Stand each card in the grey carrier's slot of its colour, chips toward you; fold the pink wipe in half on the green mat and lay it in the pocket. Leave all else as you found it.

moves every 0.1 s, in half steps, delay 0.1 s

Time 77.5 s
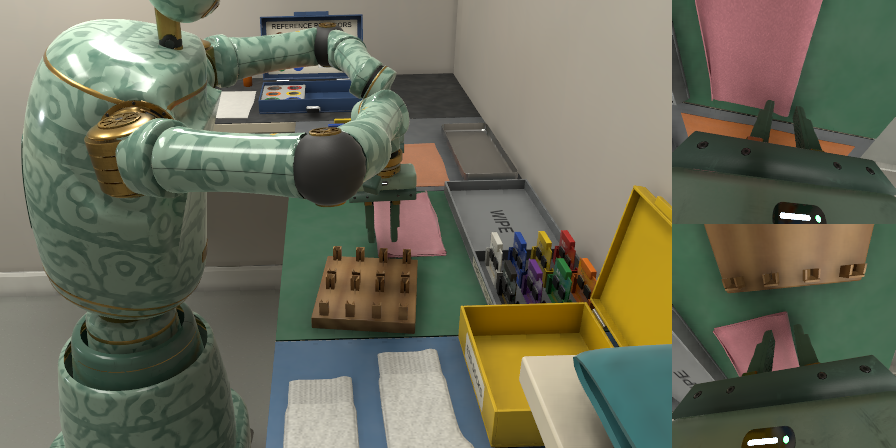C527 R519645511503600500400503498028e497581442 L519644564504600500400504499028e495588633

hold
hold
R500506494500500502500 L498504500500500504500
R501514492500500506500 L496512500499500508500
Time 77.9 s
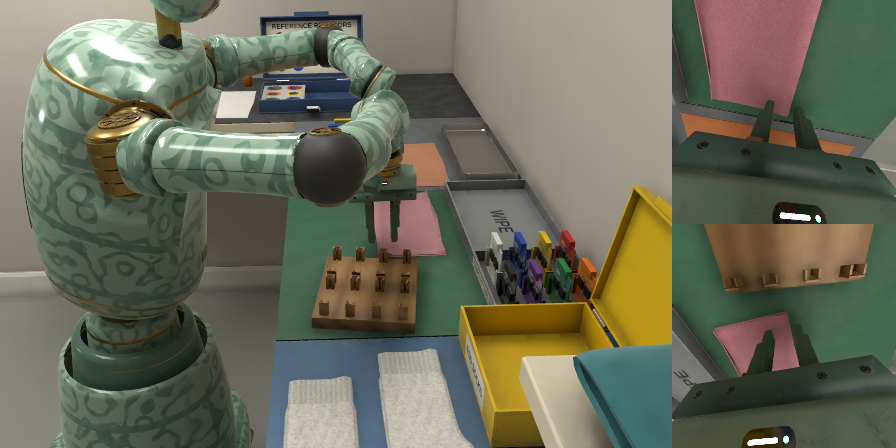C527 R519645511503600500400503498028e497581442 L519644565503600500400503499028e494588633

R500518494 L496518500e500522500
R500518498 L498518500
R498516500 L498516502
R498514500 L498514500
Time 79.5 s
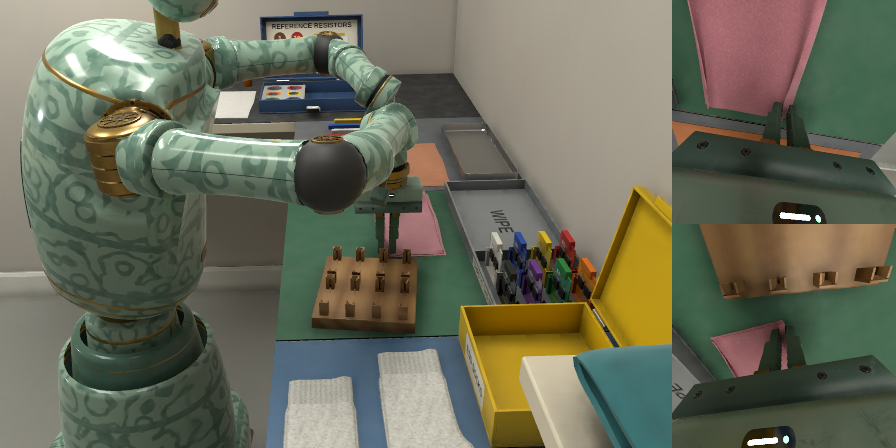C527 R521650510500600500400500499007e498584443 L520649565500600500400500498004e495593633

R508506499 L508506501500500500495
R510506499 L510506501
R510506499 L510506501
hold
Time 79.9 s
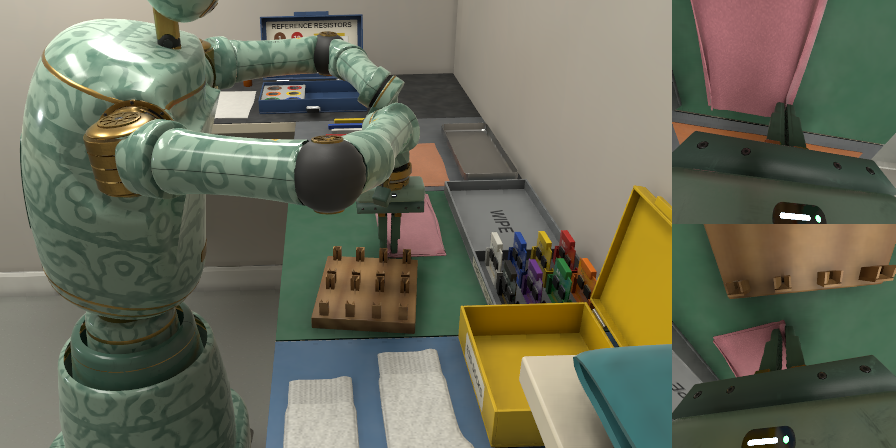C527 R522650510500600500400500499007e498584443 L521649565500600500400500498002e495593632

hold
R506506500
hold
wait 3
R508476499 L508476501
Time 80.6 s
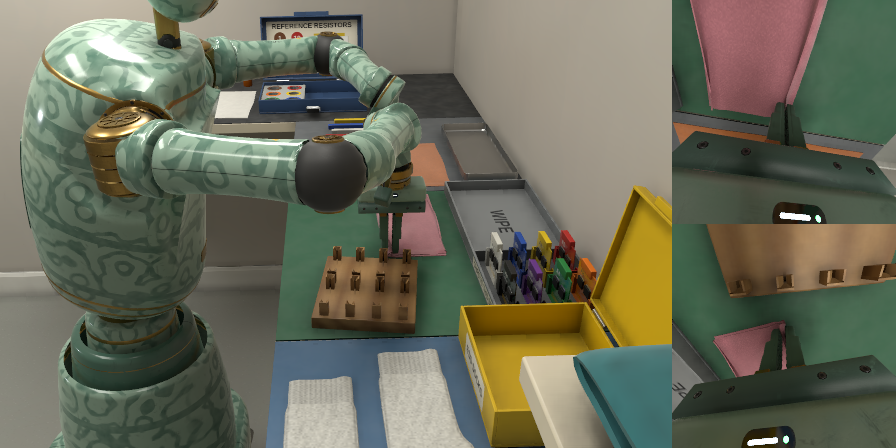C527 R522650510500600500400500499007e498584443 L521649565500600500400500498002e495593632

R512446499 L514446501
R512426499 L514426501
R512422501 L514424501
R522424502 L520424499
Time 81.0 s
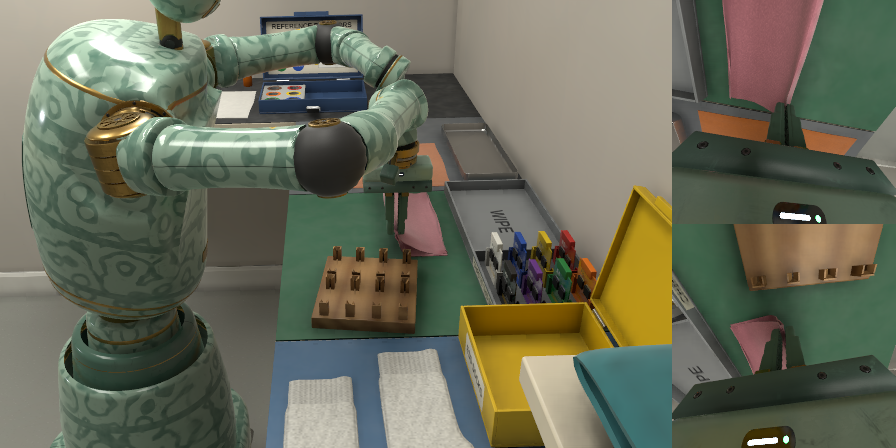C527 R525639510500600500400500499007e497579443 L524637565500600499400500498002e495586632

R530426500 L528426500
R534434498 L534434498
R540444497 L540444497
R547464493500498498500 L547464493502500496500
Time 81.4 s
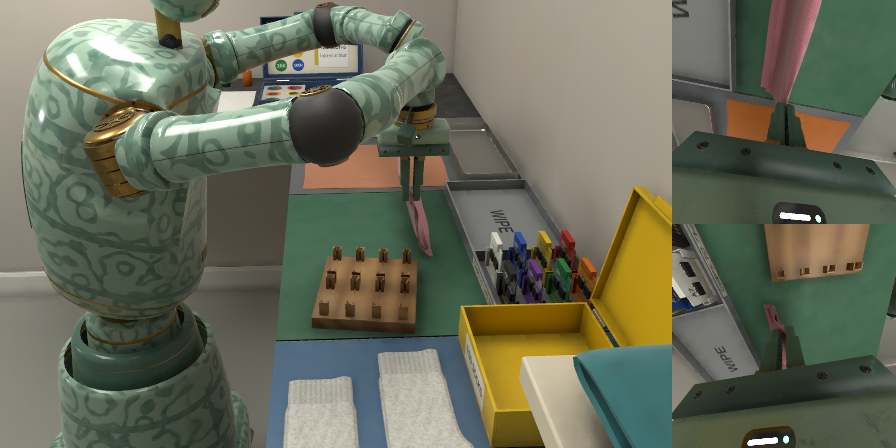C527 R532624510500600500400500499007e496570446 L530622565500600499400500499002e495576629

R551484490500498496500 L553482492502498494500
R555498490500498494500 L555498490500498494500
R553504490 L553504488500498494500
R533504492500500496500 L533506492
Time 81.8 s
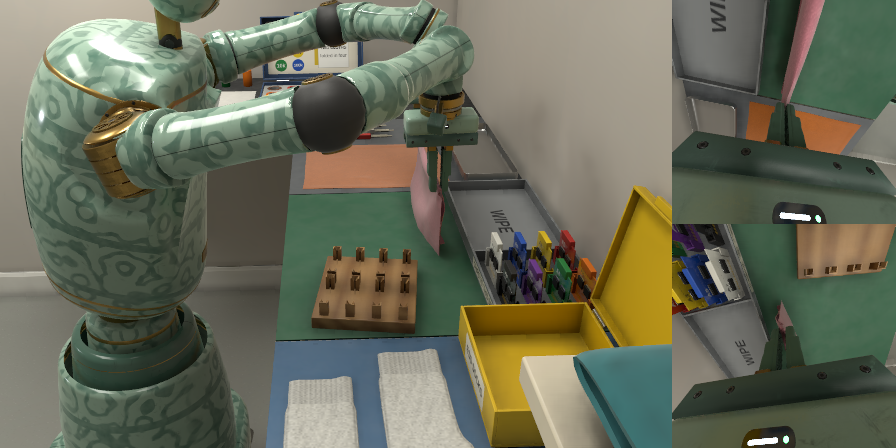C527 R543621508503600501400503497007e497567449 L542619563502600500400502498002e498574622

R510500497 L510502497
hold
hold
hold
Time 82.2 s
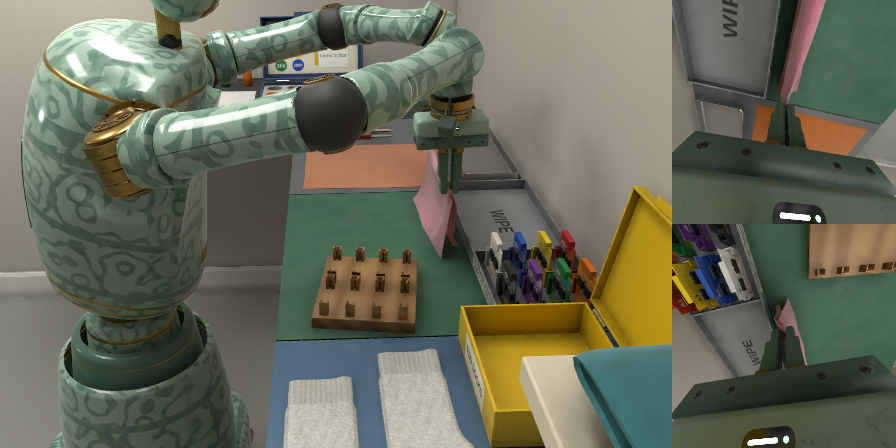C527 R546621507504600501400504497007e498568450 L544619562504600500400504497002e499575619

hold
hold
hold
hold
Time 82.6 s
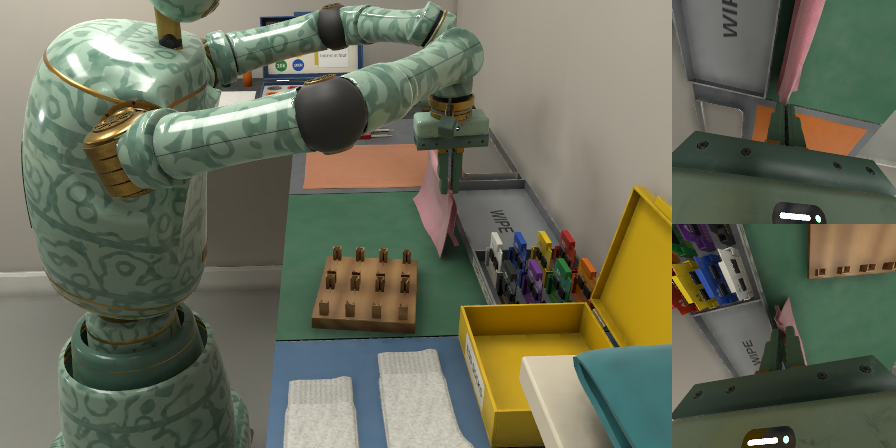C527 R546621507504600501400504497007e498568450 L544619562504600500400504497002e499575619

hold
hold
hold
hold
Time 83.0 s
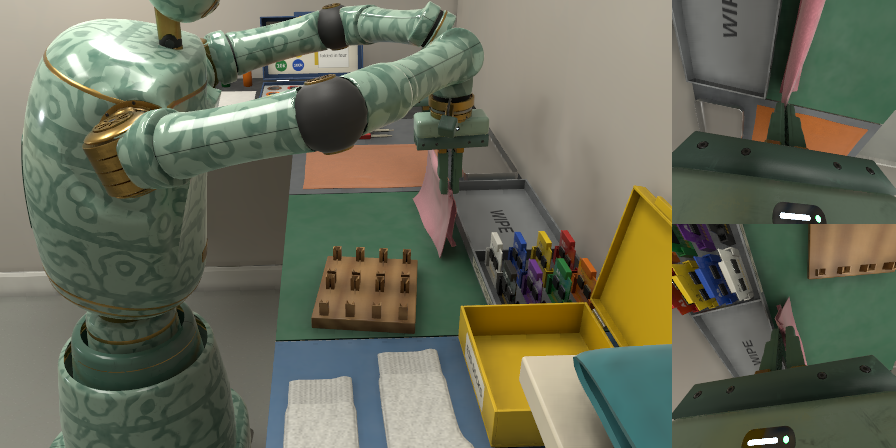C527 R546621507504600501400504497007e498568450 L544620562504600500400504497002e499575619

hold
hold
hold
hold
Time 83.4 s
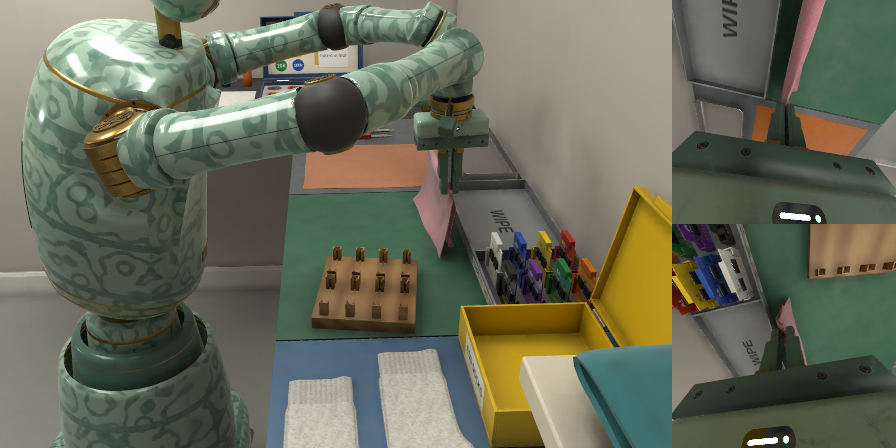C527 R546621507504600501400504497007e498568450 L545620562504600500400504497002e499575619

hold
hold
R528508502498500494500 L528506502501500492500
R558516504499500486500 L556516502499500486500
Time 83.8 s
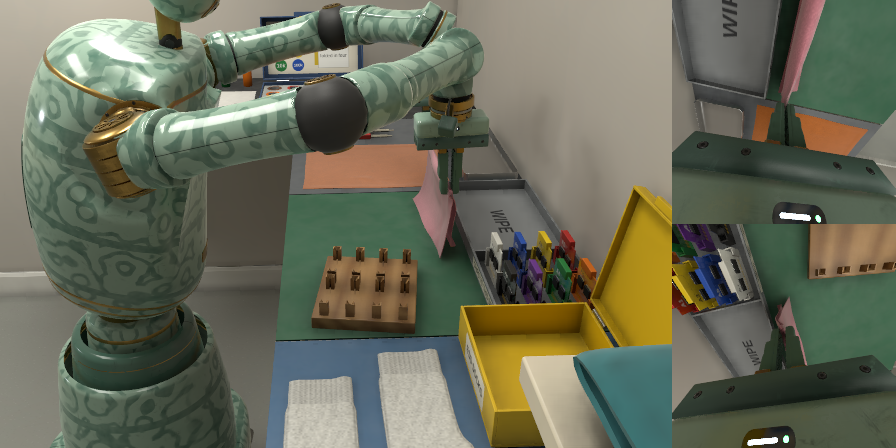C527 R547621507504600501400504497007e498568450 L545620562504600500400504497002e499575619

R568522505501498484500 L568522503499500484500
R568524505501498482500 L570522503501500480500
R564526504499500482500 L564526502501500480500
R562532504499500482500 L562530502499500480500
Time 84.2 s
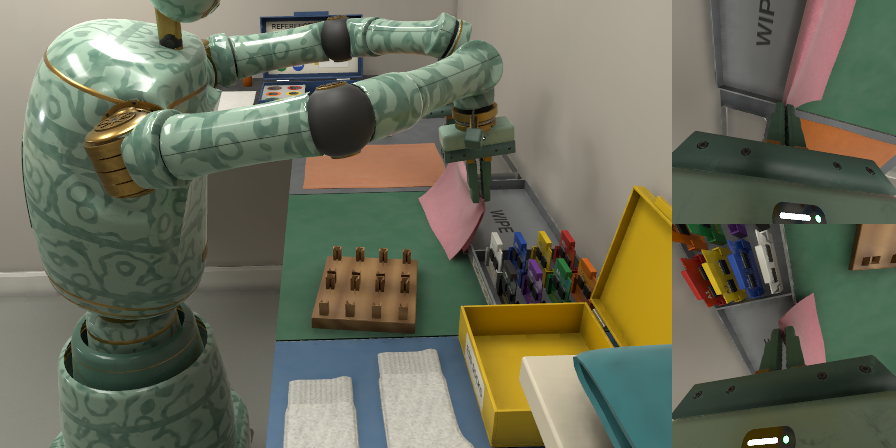C527 R561626508516599500401516497007e500571456 L559625563516599501401516497002e501581614

R562536502501500482500 L562534502499500482500
R558538502501500482500 L558536500501500482500
R550538502501500484500 L550538502501500482500
R544540501501500484500 L544538501499500484500
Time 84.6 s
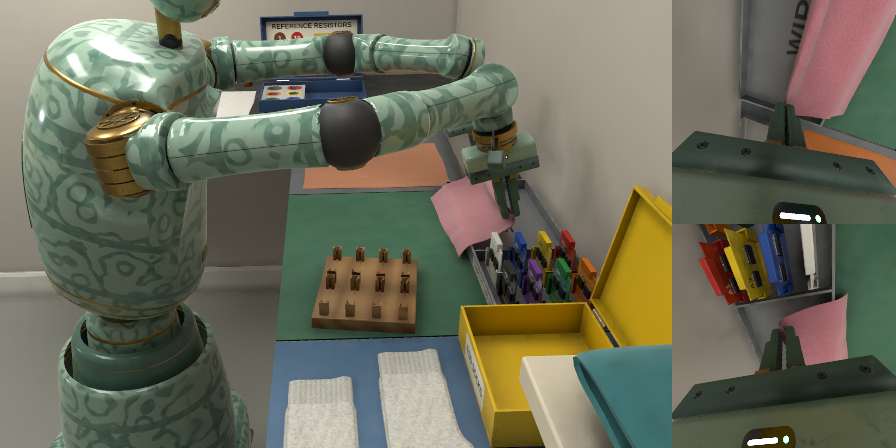C527 R574634508527596500404527497007e503577461 L572633563527596501404527497002e502587610

R540540501501500486500 L540538501499500486500
R536542503501500486500 L536540501501500486500
R534542502501500486500 L534542500501502486500
R530538502501500488500 L532538500501502486500
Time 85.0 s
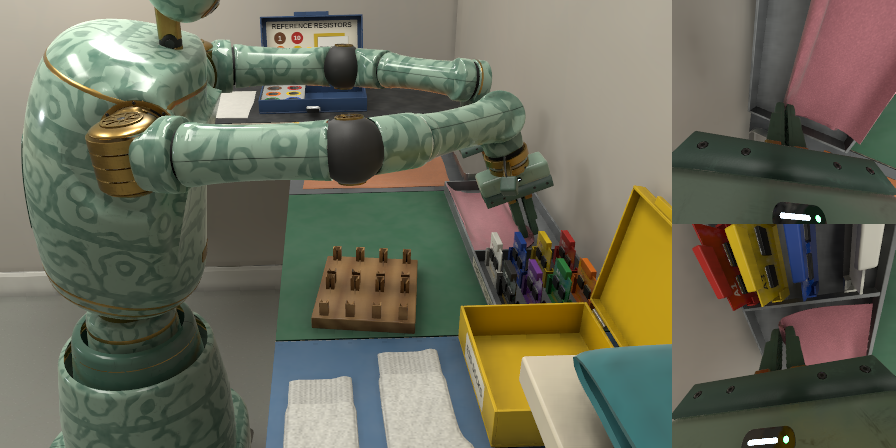C527 R583644509538593501407538497007e505586465 L582643563537593501407537497002e503595605

R520524501 L518524501
L506506500
R498498500500500498500
hold
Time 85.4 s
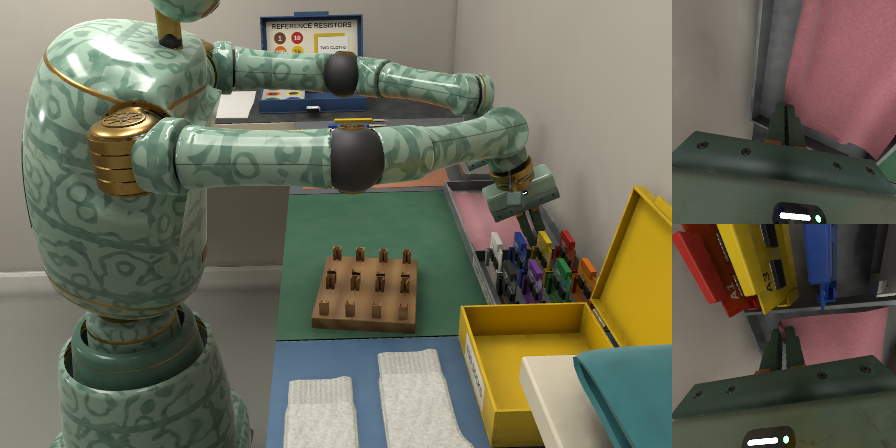C527 R586647509540591501409540497007e505589467 L584646563540592501408540498002e503597604

hold
R504498500500500500507 L502500500500500498512
R508498501500500500513 L506498500500500498518
R510500501 L510498501
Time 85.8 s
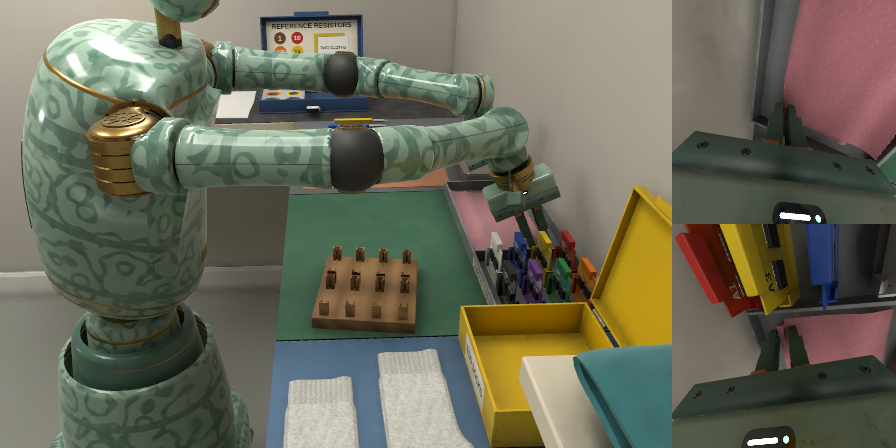C527 R587647509541591501409541497020e505589467 L585646563541591501409541498018e503597604

R512500501 L512496501
R512496501 L512492499
R510488501 L512486499
R506476500 L508474501
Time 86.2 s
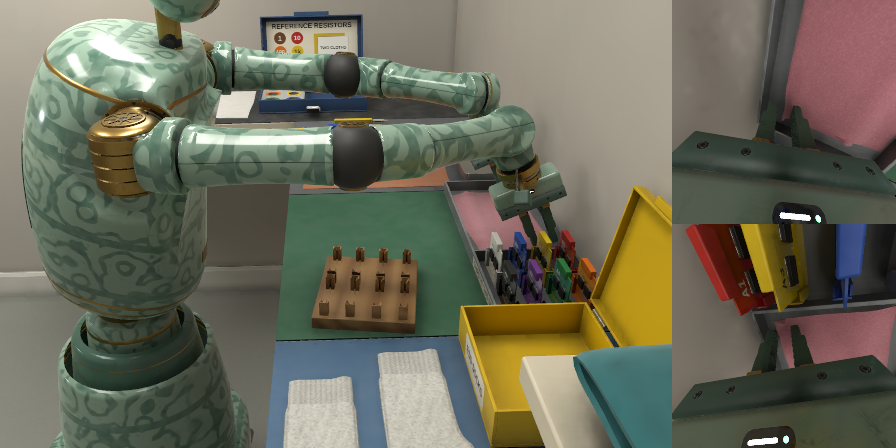C527 R589646509540592501409540497020e505589470 L587645564541591501409541498020e503596601

R502464500500500498510 L502464500500500500510
R490452499 L490452501
R478444498500500500520 L478444498500498500522
R462436497 L462438499
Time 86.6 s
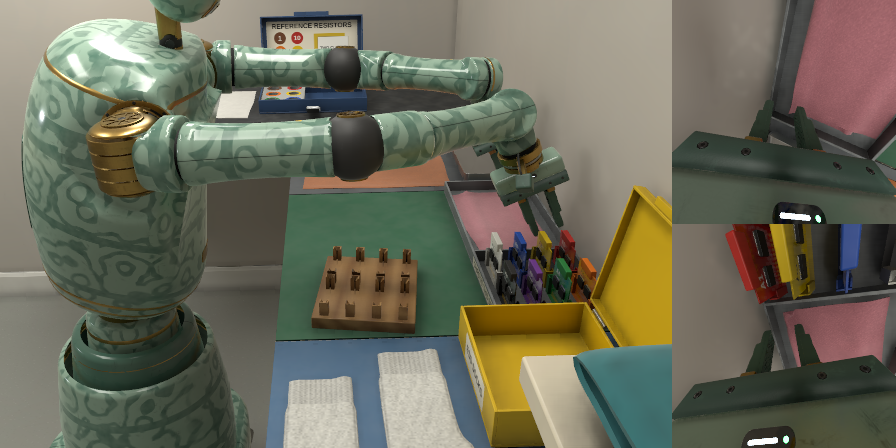C527 R588637509541591501409541497050e505583468 L586635563541591501409541497050e503591602

R448436498 L446438498
R434444497500500506500 L434444499500500506500e493466550
R424452497499500510500 L426454499499500512500e491464543
R416462496501500514500 L416462498499500516500
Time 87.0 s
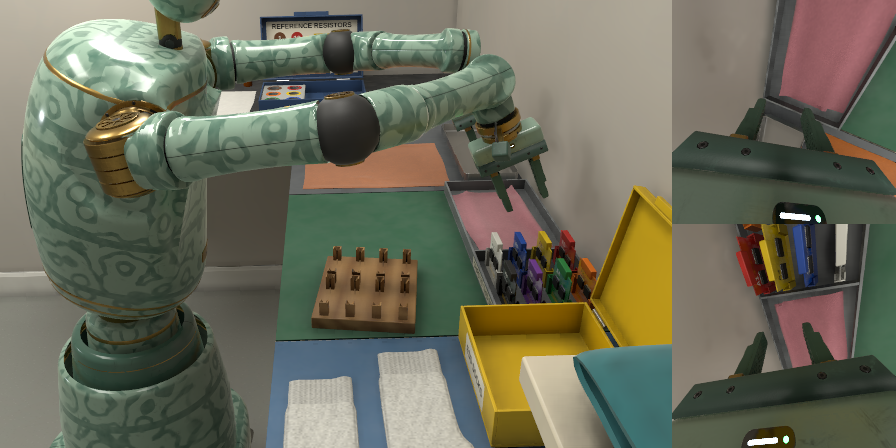C527 R577626508539592501408539497050e502576460 L575624563539592501408539497050e502587611

R408466496501500518500 L408468498499500518500
R404470497499500520500e482474467 L404472497499500520500
R402472497499500520500e484478471 L402474497501500520500
R402474497499500520500 L402474497501498520500
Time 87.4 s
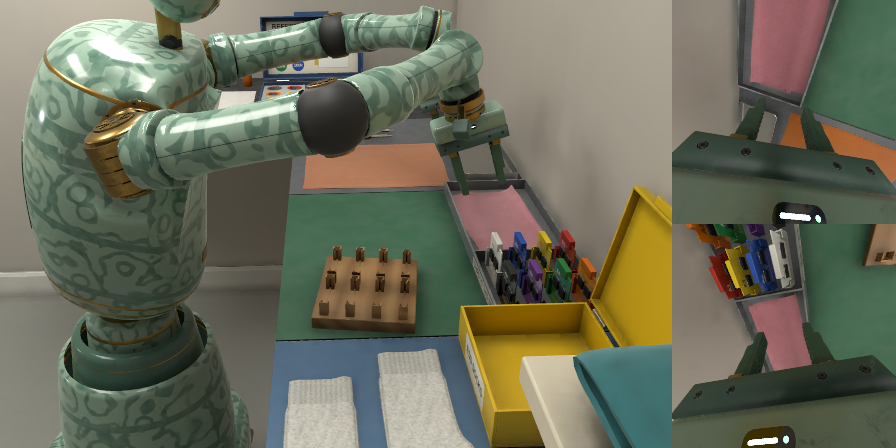C527 R555618508526596501404526497050e497568449 L554617562527596500404527497050e499578621

R408474496501502520500 L408476496501498520500
R444484498 L442484498
R478494500500500506500 L478494500500500506500
L498500502500500504500
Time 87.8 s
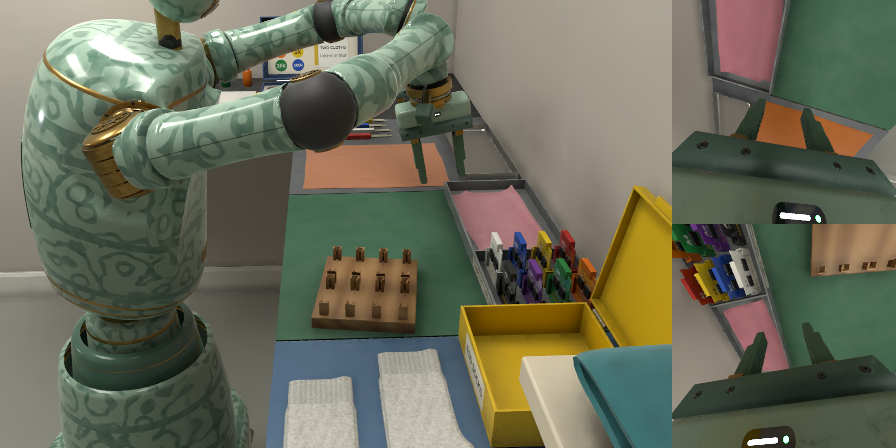C527 R543615507519598501402519498050e495565445 L541613562519598501402519496050e497573624

R500500500
hold
hold
L498500500
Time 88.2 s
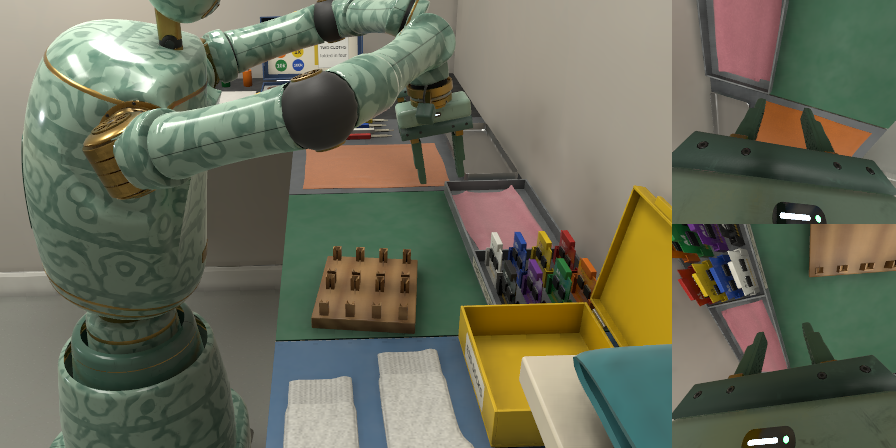C527 R543615507517598501402517497050e495565445 L541614562518598501402518496050e497573624

L514512501500504502500
L540530505499512508500
L560544508501516510500
L567550511501518510500
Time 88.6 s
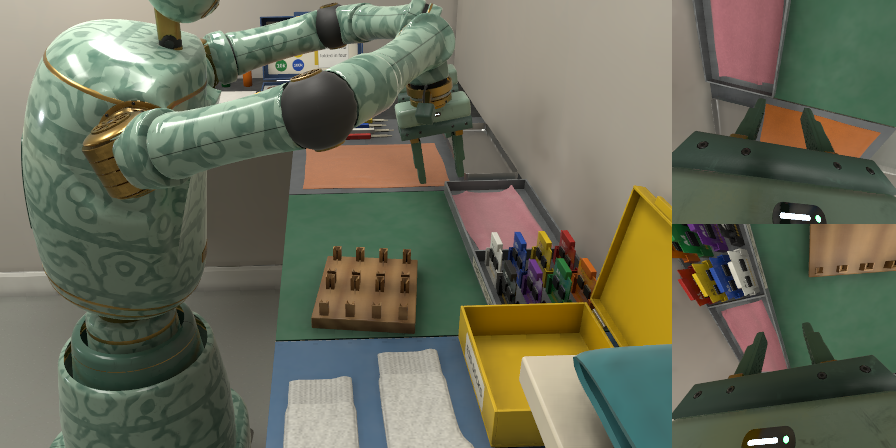C527 R543615507517598501402517497050e495565445 L549619563513599500401513504050e499578620

L565548511501518510500
L563546510501518510500
L560548508501516508500
L552548506502512506500
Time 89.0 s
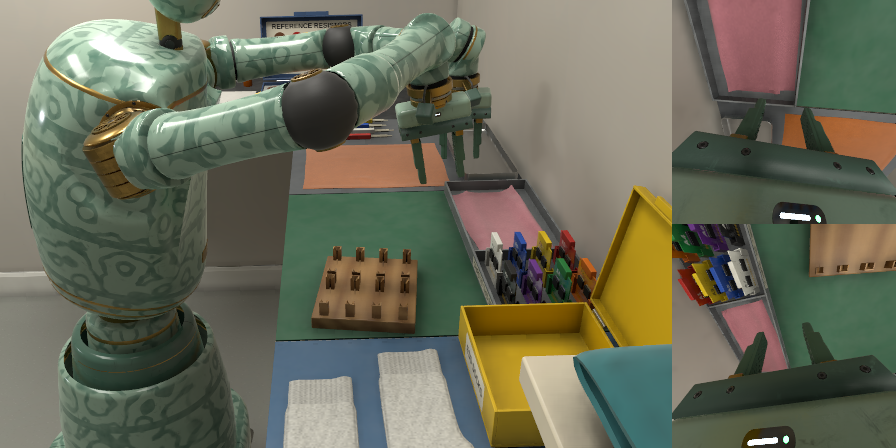C527 R543615507517598501402517497050e495565445 L561629565504600499401504515050e502584611

L542546505502508502500
L534544502
L522534502
L510516501500500498500
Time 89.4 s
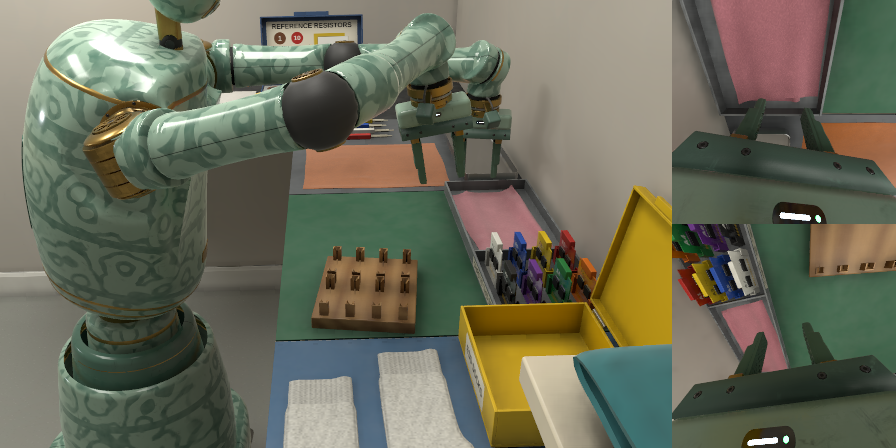C527 R543615507517598501402517497050e495565445 L569639566501600500402501520050e504590598

hold
hold
hold
L500502500
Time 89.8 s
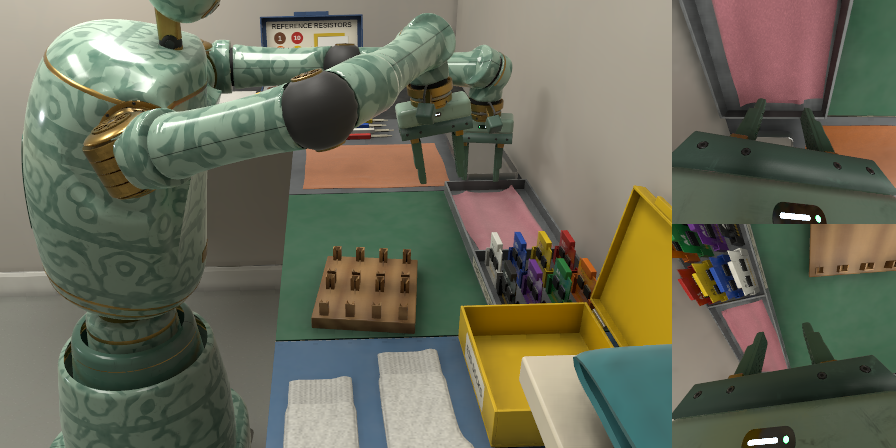C527 R543615507517598501402517497050e495565445 L570640566502600500402502520050e504591596

L500506502
L500508502
L500510502
L498510500500500498500
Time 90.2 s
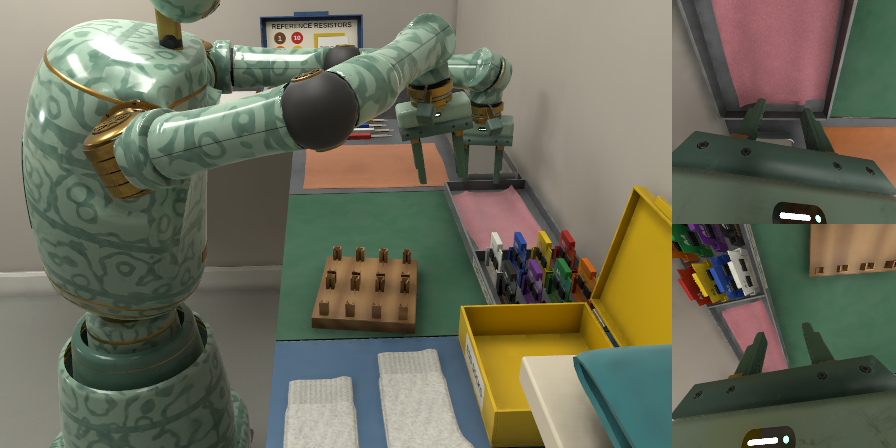C527 R543615507517598501402517497050e495565445 L571642566502600500402502520050e504592596

L498510500
L498510502
L500510500
L500510500
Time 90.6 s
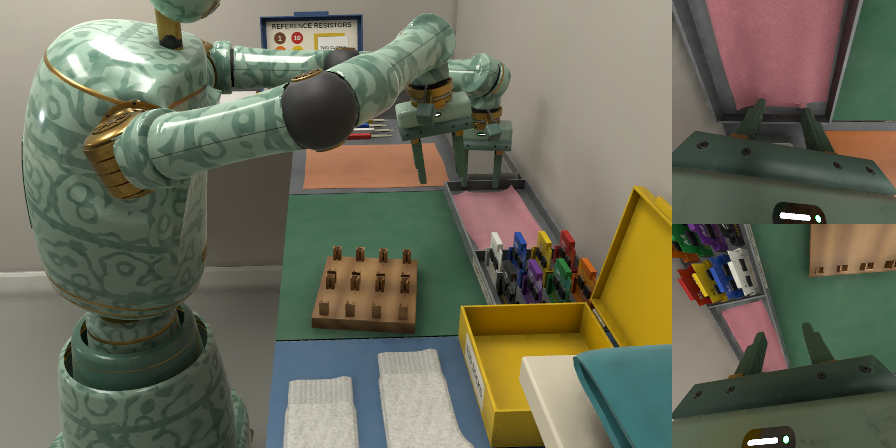C527 R543615507517598501402517497050e495565445 L570644566503600500402503520050e503593598

L498510500
L498510500
L498510500
L500508500
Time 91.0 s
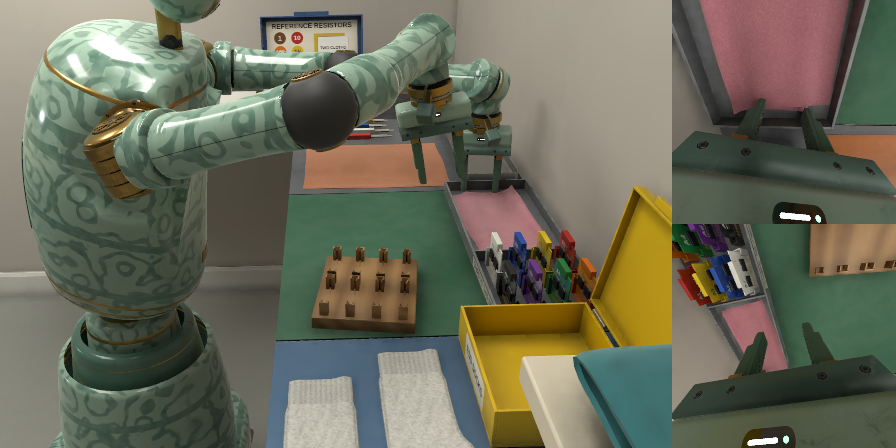C527 R543615508517598501402517497050e495565445 L571647566503600500402503520050e503594597

L500506500
L498504500500500500497
L498504500500500500509
hold
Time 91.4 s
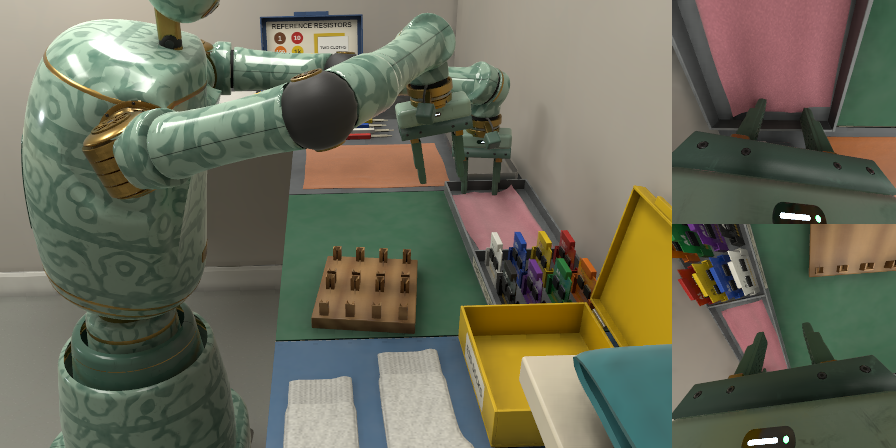C527 R543615507517598501402517497050e495565445 L570648566503600500402503520047e503595597

hold
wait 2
L500506500500500500500
L500506500500500502500
hold
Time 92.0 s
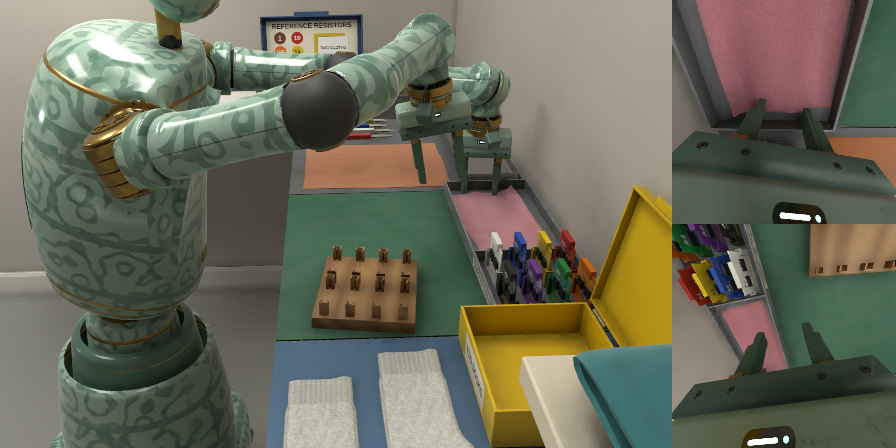C527 R543615507517598501402517497050e495565445 L571648566502600500402502520049e503595597

hold
hold
L502506500500498500505
L504506500500496500509
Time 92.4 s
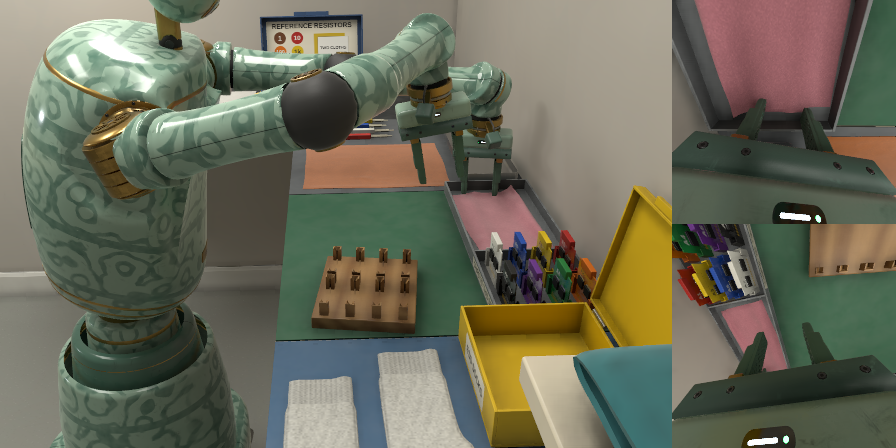C527 R543615507517598501402517497050e495565445 L571648566501600499402501520049e503595595

L504504500502496500500
L504504502502496498505
L506504500500496498500
L506504500500496500504
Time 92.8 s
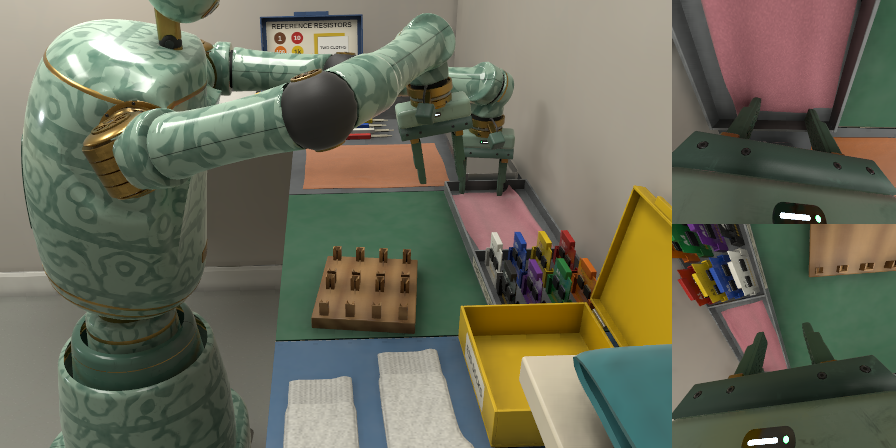C527 R543615507517598501402517497050e495565445 L571648566501600500401501517063e503594592

L506504500500496500500
L506504500500496500505
L506504500
L506504500502498498505
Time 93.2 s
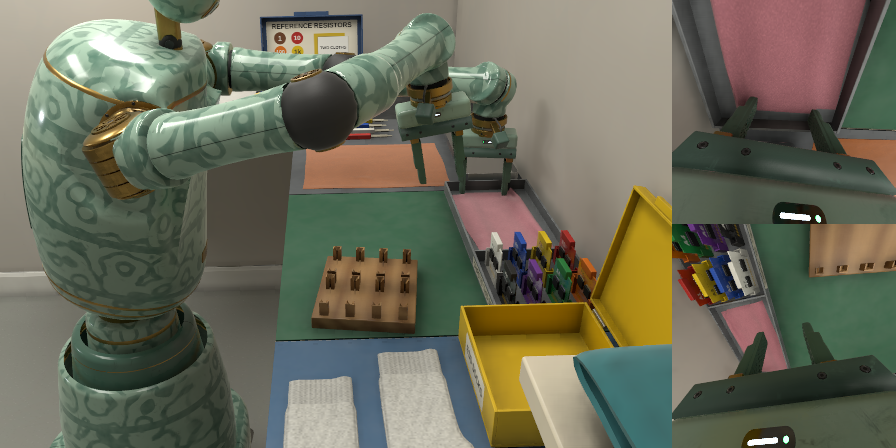C527 R543615507517598501402517497050e495565445 L572648566500600499401501514072e503593588

L506504500502498498500
L502504502500498500500e496496472
L500504502500498500500
hold
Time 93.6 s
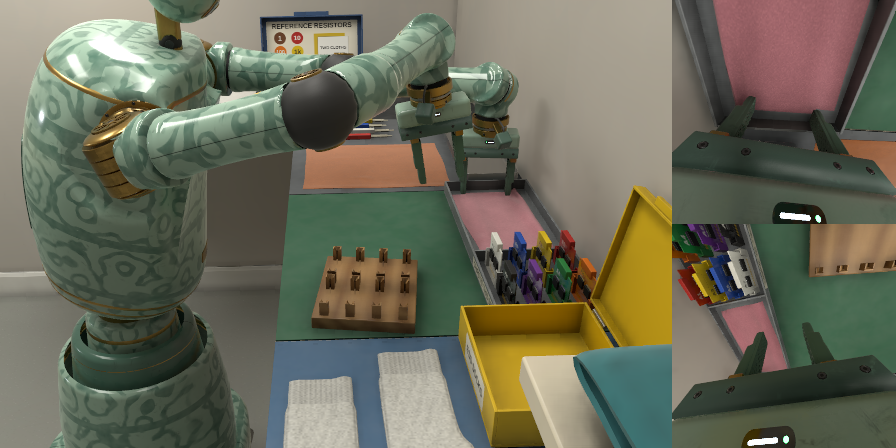C527 R543615507517598501402517497050e495565445 L573648566501600500401501513077e502592582

hold
L502502498500500494497
L500500498499502488490
L490500501497506488490
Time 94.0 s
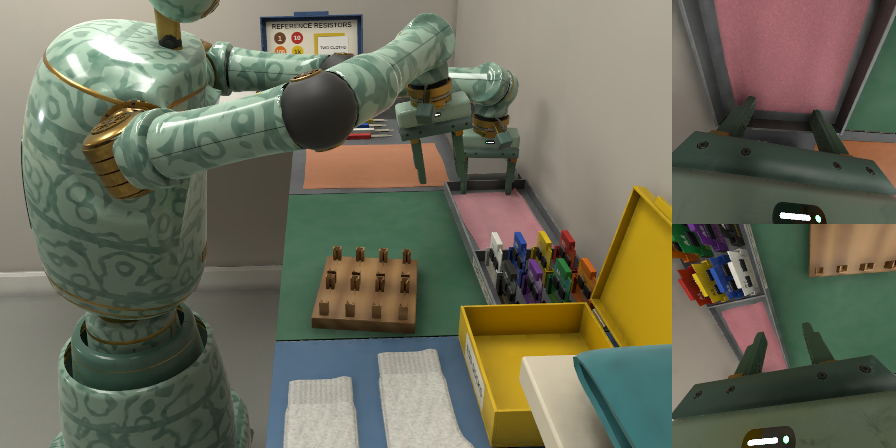C527 R543615507517598501402517497050e495565445 L574648566503600500401503513074e503593586

L478502502497508492490
L474502500498514496473
L476504500500516500500
L486506499501510510500
